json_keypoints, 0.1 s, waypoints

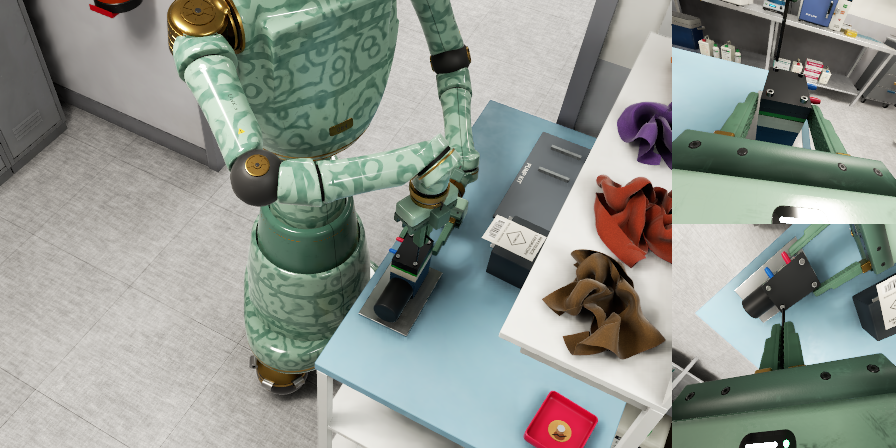R 466 -37 204, 0 1 -100, -7 100 1, 3. L 414 14 100, 45 -87 -19, -89 -46 -1, 63. Base. Camera 1084 -664 1296, -52 36 -77, 56 83 1
{"right": {"points": [466.4, -37.6, 323.7, 466.9, -48.2, 203.6, 465.3, -25.0, 203.8]}, "left": {"points": [359.9, 118.7, 122.9, 377.4, -4.9, 99.8, 451.0, 33.3, 100.3]}, "base": [0.0, 0.0, 0.000]}

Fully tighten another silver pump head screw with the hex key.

{"right": {"points": [464.7, -36.0, 324.2, 470.5, -43.6, 204.2, 459.7, -26.8, 204.3]}, "left": {"points": [360.2, 118.7, 121.8, 377.2, -5.1, 99.5, 451.0, 32.8, 99.9]}, "base": [-0.1, 0.3, 0.000]}
